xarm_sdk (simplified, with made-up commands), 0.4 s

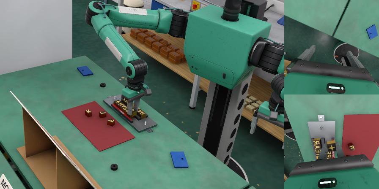R 491 -162 70, 0 0 -100, 100 -9 0, 27. L 467 424 233, 0 0 -100, 0 -100 0, 110. Base. Camera 1672 721 1055, -70 -50 -52, -62 78 9
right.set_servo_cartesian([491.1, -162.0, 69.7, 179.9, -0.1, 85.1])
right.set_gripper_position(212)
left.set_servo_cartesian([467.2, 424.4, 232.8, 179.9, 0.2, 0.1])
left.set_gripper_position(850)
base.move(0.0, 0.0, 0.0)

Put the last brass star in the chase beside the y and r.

right.set_servo_cartesian([477.7, -155.1, 63.4, 180.3, -0.5, 76.0])
right.set_gripper_position(2)
left.set_servo_cartesian([467.4, 424.0, 233.0, 179.9, 0.2, 0.1])
base.move(0.1, 0.1, 0.0)
